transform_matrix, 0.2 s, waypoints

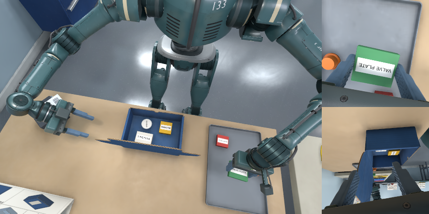R 465 -322 172, -1 77 -64, -99 -12 -13, 60. L 513 269 95, 20 -1 -98, -11 -99 -1, 70. Base. Camera 599 -21 757, -41 -7 -91, -18 98 1
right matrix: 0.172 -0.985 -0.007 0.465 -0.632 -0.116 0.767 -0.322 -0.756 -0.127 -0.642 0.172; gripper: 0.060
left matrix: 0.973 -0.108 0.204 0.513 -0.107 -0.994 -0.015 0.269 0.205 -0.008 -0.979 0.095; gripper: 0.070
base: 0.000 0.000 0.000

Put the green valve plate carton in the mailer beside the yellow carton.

right matrix: 0.172 -0.985 -0.007 0.465 -0.632 -0.116 0.766 -0.322 -0.756 -0.128 -0.642 0.173
left matrix: 0.975 -0.081 0.205 0.475 -0.081 -0.997 -0.009 0.237 0.205 -0.008 -0.979 0.119; gripper: 0.064
